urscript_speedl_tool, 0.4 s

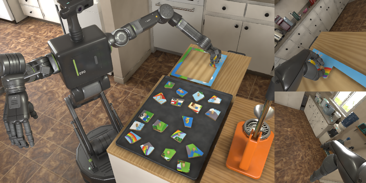R -402 642 535, 0 100 0, 14 0 -99, 96, tips 15 -12 123, 21 106 124, 4 106 125, -13 107 122, -28 104 102. L 437 1099 1422, 1 100 2, -86 2 -51, 12, tips 15 -32 124, 24 -59 126, 7 -59 126, -10 -43 58, -22 -41 52. Base. Camera 1102, -6 68 73, 100 8 0

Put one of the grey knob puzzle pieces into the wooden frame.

speedl(in_tool([0.000, 0.000, 0.000, 0.00, 0.00, 0.00]), a=5) # right
rq_move(0) # right
set_thumb([0.000, 0.000, 0.000]) # right
set_index([0.000, 0.000, 0.000]) # right
set_middle([0.000, 0.000, 0.000]) # right
set_ring([0.000, 0.000, 0.000]) # right
set_little([0.000, 0.000, 0.000]) # right
speedl(in_tool([0.032, 0.045, -0.088, 0.00, 0.01, 0.18]), a=5) # left
rq_move(183) # left
set_thumb([0.000, 0.007, 0.000]) # left
set_index([0.000, -0.014, 0.000]) # left
set_middle([0.000, -0.009, 0.000]) # left
set_ring([0.001, 0.002, 0.011]) # left
set_little([0.002, 0.005, 0.011]) # left
set_base([0.000, 0.000, 0.000])
